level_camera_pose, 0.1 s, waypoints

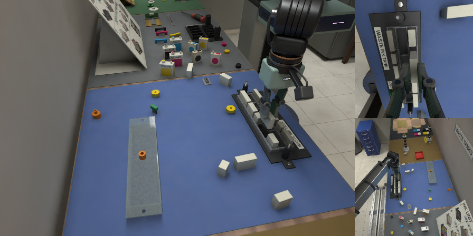R 215 394 461, 0 100 0, -99 0 -17, 11. Base. Camera 480, -2 66 75, 100 2 0
R554598365500600500401500483011 B500500500

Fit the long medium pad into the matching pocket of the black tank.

R554601365500600500401500483009 B499500500
